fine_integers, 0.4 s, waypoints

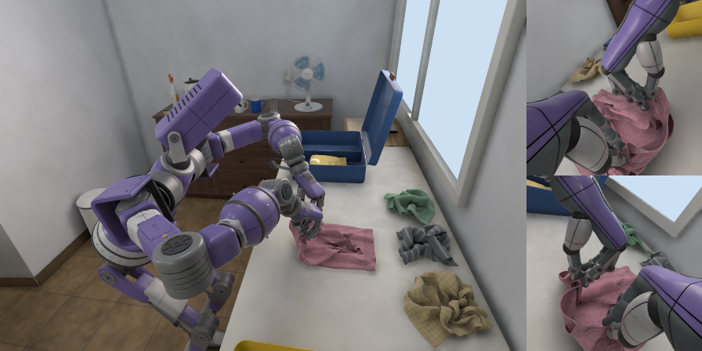R 509 -37 87, -8 10 -99, 83 56 -1, 0, tips 13 42 123, 22 50 126, 4 55 123, -12 47 122. L 510 49 86, -8 -9 -99, -83 56 1, 0, tips 15 -37 125, 21 -52 126, 5 -52 124, -13 -47 122. Base. Camera 589 -750 690, -23 84 -49, 97 22 -7
50913,-3737,8671,-14179,-26670,-744,0,1277,4184,12348,2222,5008,12563,405,5452,12292,-1221,4745,12191,50980,4933,8562,14256,-26690,687,0,1536,-3701,12478,2140,-5162,12606,501,-5209,12391,-1280,-4709,12190,0,0,0

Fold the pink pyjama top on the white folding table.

54211,-3811,10071,-14071,-26710,-442,0,1990,7529,10550,1793,2656,11369,451,4856,12066,-1286,4794,12179,54278,4858,9962,14035,-26706,491,0,2011,-7476,10472,1833,-2665,11371,465,-4530,12039,-1279,-4746,12188,4,37,1
